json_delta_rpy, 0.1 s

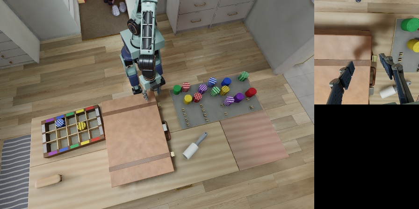R 482 -116 233, 12 0 -99, -7 100 0, 70. Base. Camera 872 -271 1116, -34 16 -93, 44 90 -1

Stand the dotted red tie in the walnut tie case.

{"arm": {"position": {"x": 5.9, "y": 23.0, "z": -3.1}, "rotation": {"roll": 0.1, "pitch": 0.1, "yaw": 2.1}}}
